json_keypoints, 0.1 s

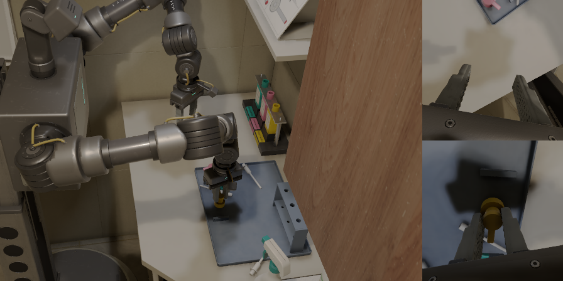R 540 -73 64, -1 0 -100, -92 -39 1, 23. L 439 122 225, 0 0 -100, -67 -75 0, 54. Base. Camera 327 -1199 1327, 11 73 -67, 99 -9 6
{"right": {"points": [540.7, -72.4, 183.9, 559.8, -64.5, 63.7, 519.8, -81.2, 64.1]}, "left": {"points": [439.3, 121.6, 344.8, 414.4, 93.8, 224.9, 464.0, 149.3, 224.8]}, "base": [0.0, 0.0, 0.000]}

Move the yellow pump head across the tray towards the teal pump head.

{"right": {"points": [538.3, -69.9, 169.5, 547.4, -65.6, 49.5, 529.2, -74.0, 49.5]}, "left": {"points": [439.6, 120.3, 344.8, 414.7, 92.6, 224.8, 464.3, 148.1, 224.7]}}
